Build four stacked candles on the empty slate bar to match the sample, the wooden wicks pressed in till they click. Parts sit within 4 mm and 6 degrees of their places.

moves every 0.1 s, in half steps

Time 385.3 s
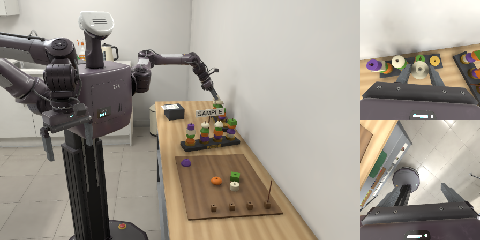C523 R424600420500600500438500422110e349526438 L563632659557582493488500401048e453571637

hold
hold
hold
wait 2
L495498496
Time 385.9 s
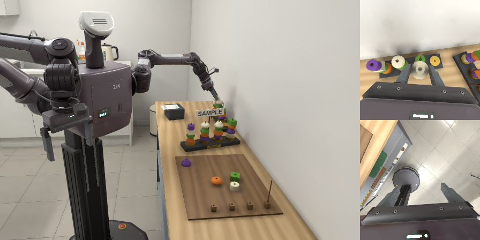C523 R424600421500600500438500422110e349525438 L563632659557582493488500401048e453571637

hold
hold
hold
L511498499
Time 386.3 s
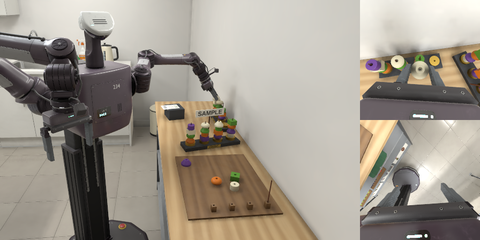C523 R424600421500600500438500422110e349525438 L563632658557582493488500401048e453571637

L526500497
L542506493
L548508492e547512499
L536514494
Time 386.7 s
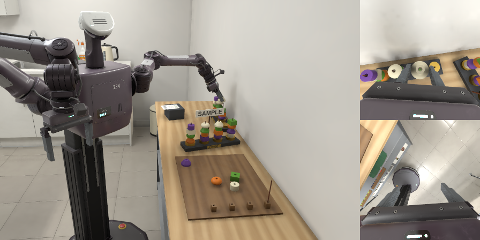C523 R424600421500600500438500422110e349525438 L573634657557582493488500401048e461572637

L519516496
L506518499
L497522499
L496534500
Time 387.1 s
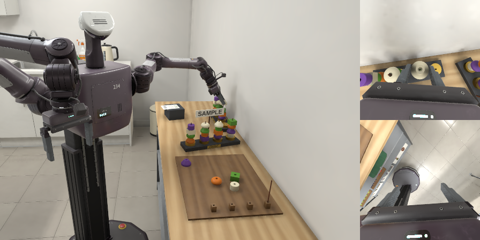C523 R424600421500600500438500422110e349526438 L575639657557582494488500401048e464574637

L497540499
L499532498
L497520499
L496508497
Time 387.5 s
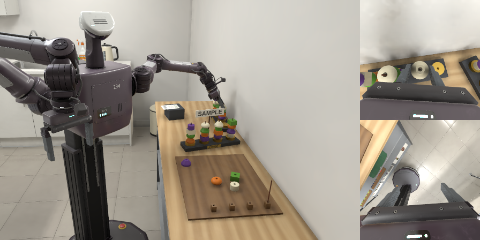C523 R424600421500600500438500422110e349526438 L575646657557582493488500401048e465576637

hold
hold
L497500499
L497500499498500501514
hold
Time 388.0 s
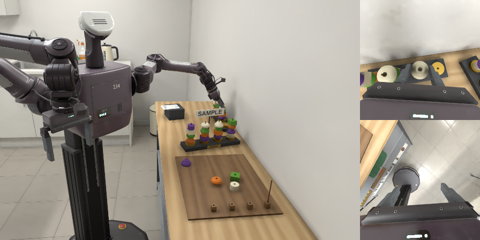C523 R424600421500600500438500422110e349526438 L575646657557582493488500401048e465576637

L497500499500500500500
hold
L497494499
L496476497
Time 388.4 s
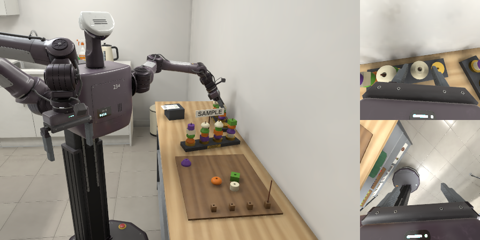C523 R424600421500600500438500422110e349526438 L575646656557582493488500401062e464576637

L498458492
L497442470500502500500e491490500
L498432444500504500500
L502436421500504500500
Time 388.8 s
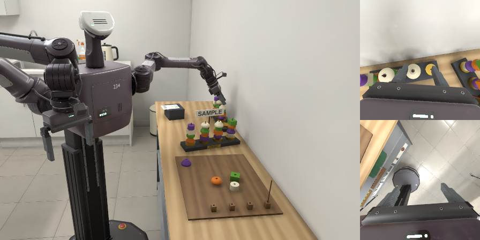C523 R424600421500600500438500422110e349525438 L575635650557582493487500401062e462573637

L503450402500506500500
L503462395500506500500
L503470395500506500500e509504500
L502478393500506500500e518510499
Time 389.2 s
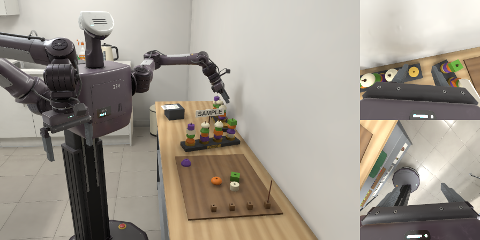C523 R424600420500600500438500422110e349525438 L576626628557582491483500401062e462572637

L501482392498506501500
L502486389498506501500
L502492389500506500500
L503498391500508500500
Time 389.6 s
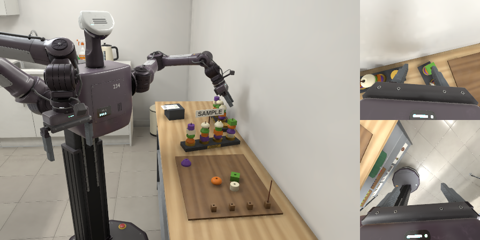C523 R424600421500600500438500422110e349525438 L577623603556582488479500402062e468573636

L503502391500508500500
L502506389500506500500e556510485
L502508389499506498500e559518483
L501512392500506500500
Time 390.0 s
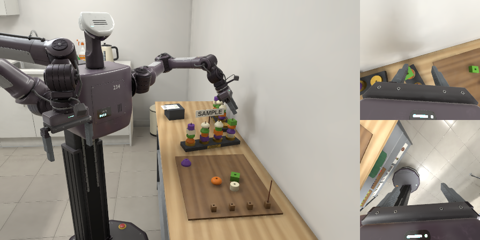C523 R424600421500600500438500422110e349526439 L578625579555582485474500404062e480575633

L503514391500506500500
L501520392500506500500
L502520393499506498500
L502520393500506500500
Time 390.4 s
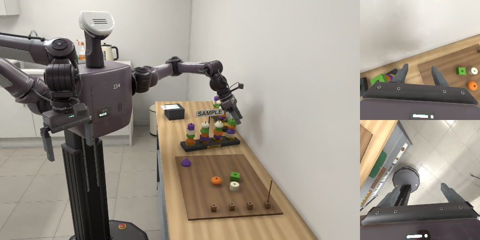C523 R424600420500600500438500422110e349525438 L579629555555582483469500405062e495578625

L500522393500506500500
L501520392500506500500
L502520393500506500500
L502522393499506498500
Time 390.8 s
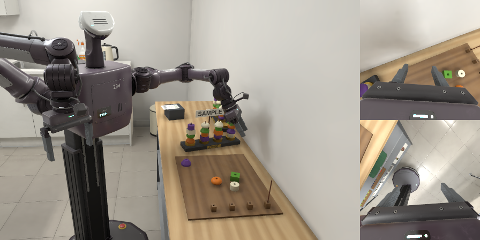C523 R424600420500600500438500422110e349525438 L580634531553582480465500406062e511583611

L501522394499506498500
L502520393500506500500
L502520393500506500500
L501522392499506498500e538512412
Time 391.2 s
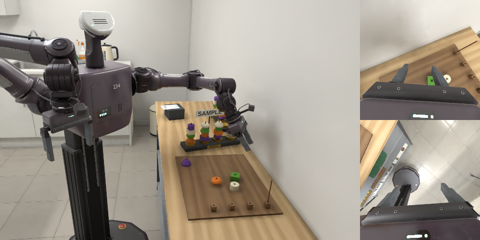C523 R424600420500600500438500422110e349525438 L581640507552582478461500408062e522589593

L501522394499506498500e531508412
L502518393499506498500e525514408
L501522394500506500500
L502528396500506500500
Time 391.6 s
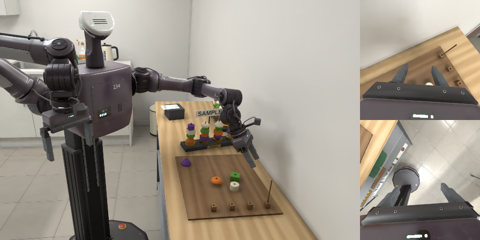C523 R424600420500600500438500422110e349525438 L581645483551582475457500410062e528591573

L503530398499506498500
L504532404499506498500
L502534417499506498500
L500530447
